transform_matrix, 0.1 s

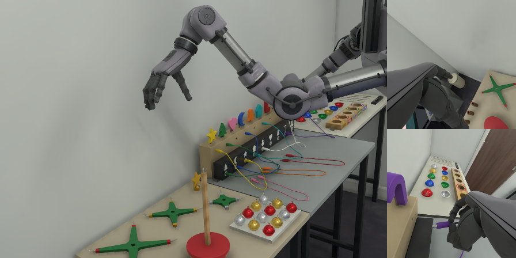R 192 -775 117, 16 -19 -97, -84 -55 -3, 0, tips 13 38 107, 21 51 109, 5 45 62, -12 43 55, -28 40 51. L 694 237 497, -6 9 -99, -86 -51 1, 96, tips 15 12 123, 26 -105 124, 5 -106 125, -16 -106 122, -40 -102 103. Base. Camera 516 1330 806, 10 -94 -34, -99 -8 -6
right matrix: 0.525 -0.836 0.158 0.192 -0.815 -0.548 -0.188 -0.775 0.244 -0.030 -0.969 0.117; gripper: 0.000; thumb: 0.013 0.038 0.107; index: 0.021 0.051 0.109; middle: 0.005 0.045 0.062; ring: -0.012 0.043 0.055; little: -0.028 0.040 0.051
left matrix: 0.511 -0.858 -0.059 0.694 -0.853 -0.514 0.087 0.237 -0.105 0.005 -0.994 0.497; gripper: 0.096; thumb: 0.015 0.012 0.123; index: 0.026 -0.105 0.124; middle: 0.005 -0.106 0.125; ring: -0.016 -0.106 0.122; little: -0.040 -0.102 0.103
base: 0.000 0.000 0.000

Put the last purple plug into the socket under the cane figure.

right matrix: 0.493 -0.859 0.137 0.204 -0.840 -0.511 -0.181 -0.790 0.226 -0.026 -0.974 0.114; thumb: 0.017 0.048 0.102; index: 0.020 0.042 0.103; ring: -0.012 0.043 0.056; little: -0.027 0.040 0.051
left matrix: 0.511 -0.858 -0.058 0.694 -0.853 -0.514 0.087 0.237 -0.105 0.005 -0.994 0.497
